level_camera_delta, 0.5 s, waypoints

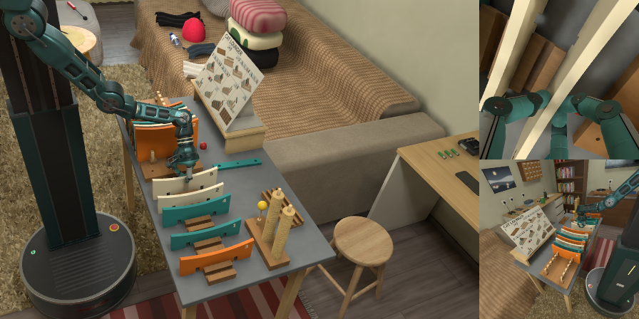R -81 1157 1180, 0 100 0, -38 0 93, 5, tips 0 -19 153, 6 3 148, -5 3 151. Base. Camera 2014, 8 66 75, 99 -11 0

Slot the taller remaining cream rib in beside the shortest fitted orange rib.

R499498502500500500503t500523488i482490487m522487482 B500500500
